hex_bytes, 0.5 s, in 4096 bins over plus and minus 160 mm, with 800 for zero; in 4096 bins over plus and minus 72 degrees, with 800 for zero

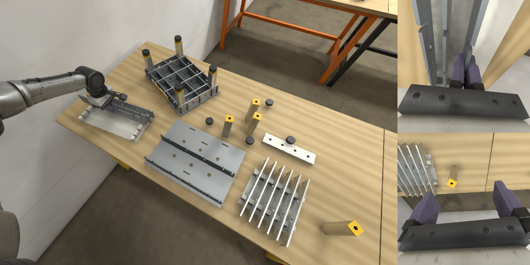R 539 394 53, 0 100 0, 92 0 -39, 94. L -399 621 483, 0 100 0, -38 0 -93, 5. Base. Head 23 60. Camera 704, 0 87 50, 100 0 0

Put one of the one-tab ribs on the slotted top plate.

800800800800800800000C3E7B961D8037FC823FFF800800800800800
